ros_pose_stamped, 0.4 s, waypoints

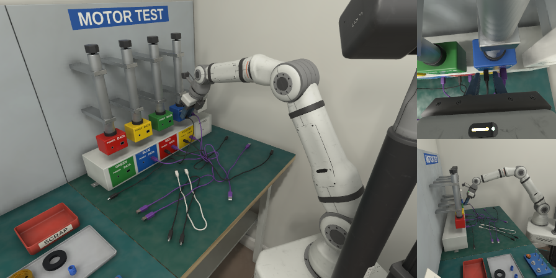R 712 277 176, 43 28 -86, 54 -84 0, 28. Base. Camera -269 484 616, 83 -26 -49, -30 -95 0
pose: {position: {x: 0.7120, y: 0.2770, z: 0.1759}, orientation: {x: -0.924, y: -0.273, z: -0.256, w: 0.075}}
gripper: {position: 0.0284}
base: {forward: 0.0000, left: 0.0000, turn_left: 0.000}

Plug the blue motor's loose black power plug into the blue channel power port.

pose: {position: {x: 0.7082, y: 0.2751, z: 0.1826}, orientation: {x: -0.924, y: -0.273, z: -0.256, w: 0.076}}
gripper: {position: 0.0296}
base: {forward: 0.0002, left: 0.0000, turn_left: 0.000}
